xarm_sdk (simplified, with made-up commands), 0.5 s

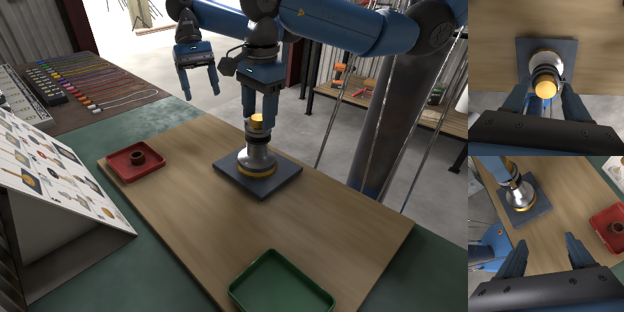R 506 -287 159, 19 54 -82, 94 -34 0, 66. L 503 -90 161, 0 0 -100, -14 -99 0, 56. Base. Camera 886 257 441, -53 -60 -60, -73 68 -3
right.set_servo_cartesian([506.2, -286.8, 159.5, -180.0, -34.8, 70.1])
right.set_gripper_position(594)
left.set_servo_cartesian([503.1, -90.4, 161.4, 180.0, 0.1, -8.1])
left.set_gripper_position(509)
base.move(0.0, 0.0, 0.0)

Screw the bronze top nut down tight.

right.set_servo_cartesian([506.2, -286.9, 159.4, -180.0, -34.8, 70.1])
left.set_servo_cartesian([502.7, -87.0, 179.7, 179.4, -0.2, -7.1])
left.set_gripper_position(600)
base.move(0.0, 0.1, 0.0)
